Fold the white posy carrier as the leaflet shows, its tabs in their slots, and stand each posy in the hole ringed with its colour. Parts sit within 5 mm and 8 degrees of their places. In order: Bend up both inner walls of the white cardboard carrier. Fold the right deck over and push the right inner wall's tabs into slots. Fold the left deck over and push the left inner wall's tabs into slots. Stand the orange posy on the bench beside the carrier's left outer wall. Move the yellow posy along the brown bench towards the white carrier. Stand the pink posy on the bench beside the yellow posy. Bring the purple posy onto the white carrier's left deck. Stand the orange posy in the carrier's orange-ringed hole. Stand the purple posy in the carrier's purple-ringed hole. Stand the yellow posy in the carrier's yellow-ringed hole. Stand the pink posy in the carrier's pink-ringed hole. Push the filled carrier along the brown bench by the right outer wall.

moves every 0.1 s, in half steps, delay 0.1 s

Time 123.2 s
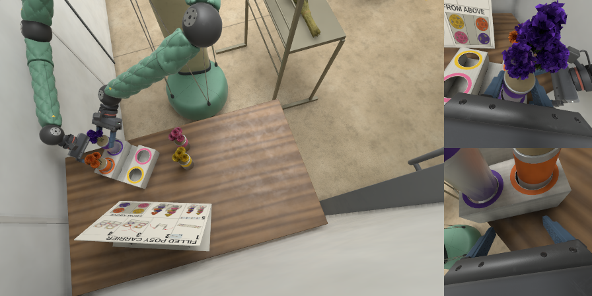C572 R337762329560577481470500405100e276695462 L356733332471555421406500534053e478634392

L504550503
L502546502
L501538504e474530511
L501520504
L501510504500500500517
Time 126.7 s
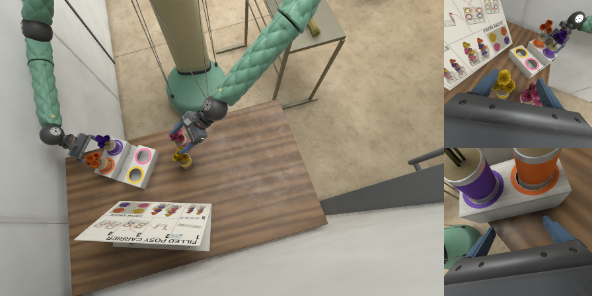C572 R337761330560577481470500405100e276695462 L444711324425556465458500591080e562612419

L585530481500524500500
L554558489500524500500
L520580499500522500500
L490578501500518500500
L474560501500510498500
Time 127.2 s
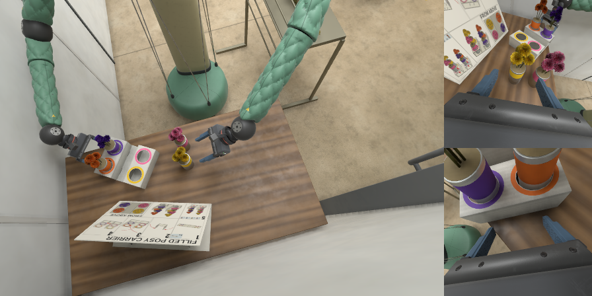C572 R338761329560577481470500405100e275696462 L462721320420557481478500597080e563626423

L470536500500504498500
L474520501e458526478
L486506500e468514482
hold
hold
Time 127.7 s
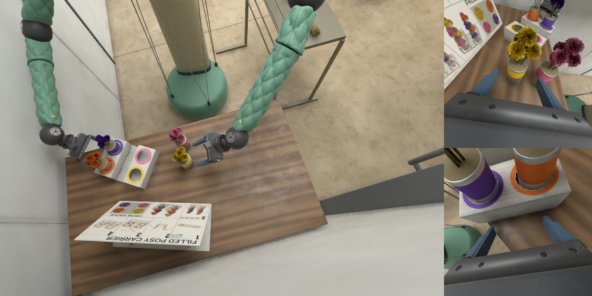C572 R337761329560577481470500405100e275695462 L455734319419557488485500599080e555633419

hold
hold
hold
hold
L500496502
hold
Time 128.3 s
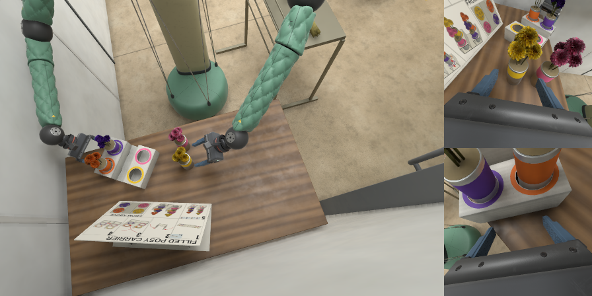C572 R337762329560577481470500405100e276695462 L455734319419557487485500599080e555633418

hold
hold
L486508500
L468522498
L450536493
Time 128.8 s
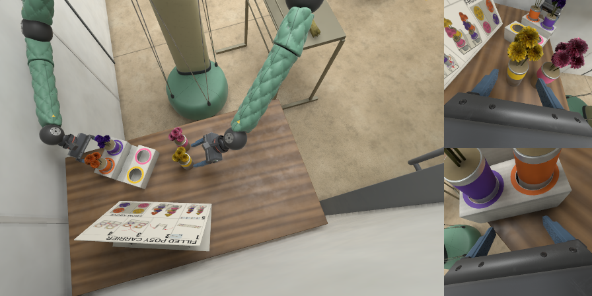C572 R337761330560577481470500405100e275695462 L452736319419557488485500599080e554634418

L445542491
L450536495
L464522497
L480512499
L488506500
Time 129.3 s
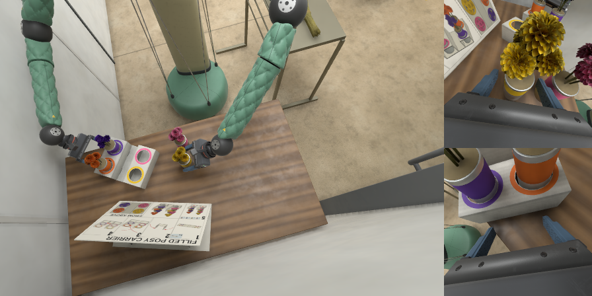C572 R337762329560577481470500405100e276695462 L440746316419557488485500599080e542643414

hold
hold
L502498502500500500464
Le477508491
hold
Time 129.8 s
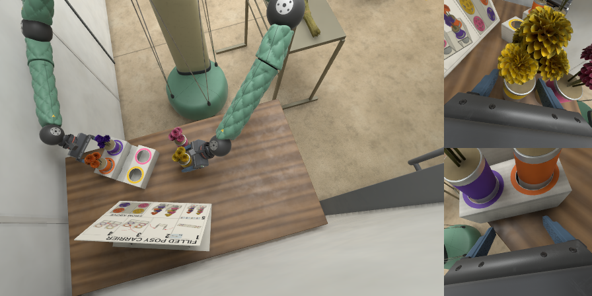C572 R337762329560577481470500405100e276695462 L439747316419557488485500599078e541644413

hold
hold
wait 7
L501488504
L501476504
L504458501
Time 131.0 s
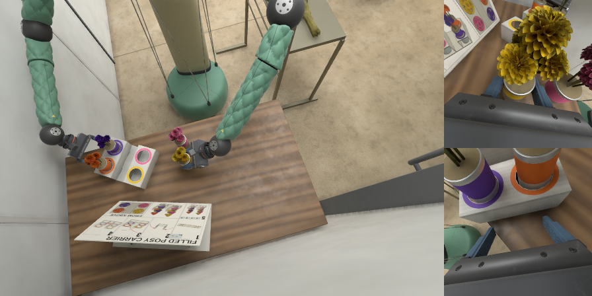C572 R337762329560577481470500405100e276695462 L439746316419557488485500599053e541643413

L504448503
L501448504
L500454502
L502468502
L502480502
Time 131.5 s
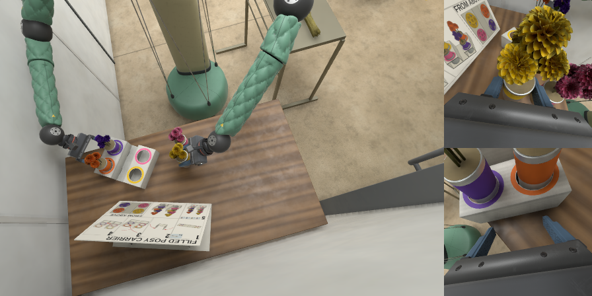C572 R337761330560577481470500405100e276695462 L439735316419557487484500599053e545635412

Le483506490
hold
L502496502
hold
L504494503
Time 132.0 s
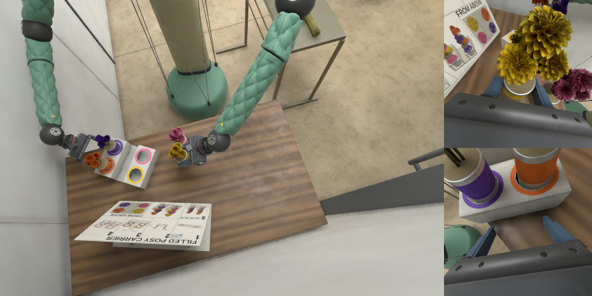C572 R337762329560577481470500405100e275695462 L439733316419557488485500599053e546633412

L502484502
L500472502
L492462499500492502500
L482454496500482502500
L467446492500472500500
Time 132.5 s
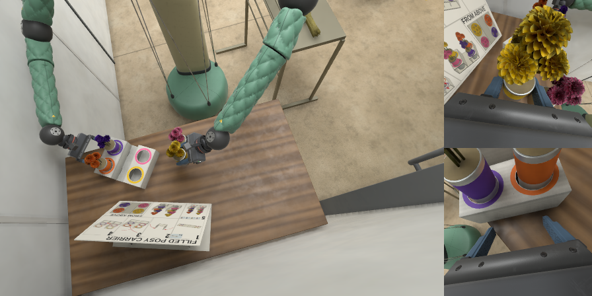C572 R337762329560577481470500405100e275695462 L438727316419557484480500598053e547630412

L453440486500466500500
L444446484500466500500
L438454482500464500500
L434464481498462500500
L430474481498462500500
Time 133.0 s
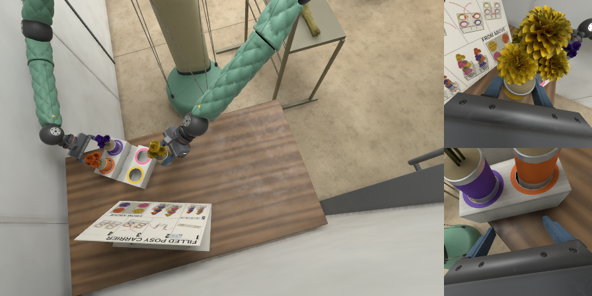C572 R337762330560577481470500405100e275695462 L423714311429557459450499587053e543614406

L430486483500464500500
L430496483500462500500e389472451
L434510483500462498500e385490456
L435522485500462498500e382508462
L437532486500462500500e389532471
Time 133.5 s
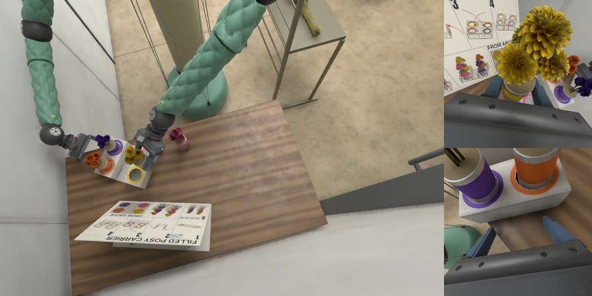C572 R337762329560577481470500405100e275695462 L404714305448557437423500564053e519602394

L443540486500464500500e406562481
L453540490500468500500e423580490
L465536493500474500500e438584496
L473528494498484500500e451566502
L478522499e456548500
